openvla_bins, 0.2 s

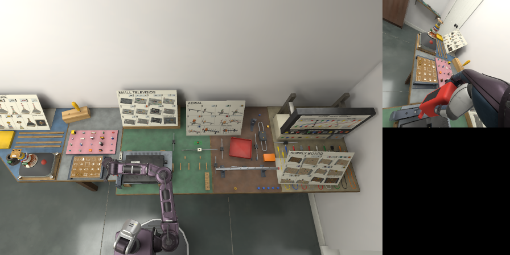R -486 244 1443, -1 44 90, -79 -55 27, 36, tips 13 15 104, 18 63 105, 3 63 105, -11 64 102, -24 59 92. Base. Camera 2472, 1 -43 -90

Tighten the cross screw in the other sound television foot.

128 128 128 128 126 124 66 128 128 128 128 128 128 128 128 128 128 128 128 128 128 128 128 128 128
